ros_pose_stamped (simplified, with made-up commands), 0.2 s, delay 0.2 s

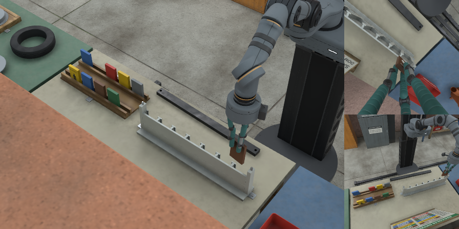R 692 68 1016, 5 0 -100, -99 15 -5, 19. Base. Camera 1605 593 2254, -52 -45 -73, -64 76 -2
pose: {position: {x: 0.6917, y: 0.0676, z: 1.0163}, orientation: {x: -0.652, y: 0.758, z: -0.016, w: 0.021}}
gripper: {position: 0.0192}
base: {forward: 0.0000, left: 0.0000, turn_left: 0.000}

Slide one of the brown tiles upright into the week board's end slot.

pose: {position: {x: 0.6955, y: 0.0785, z: 0.9828}, orientation: {x: -0.708, y: 0.706, z: 0.000, w: -0.004}}
gripper: {position: 0.0134}
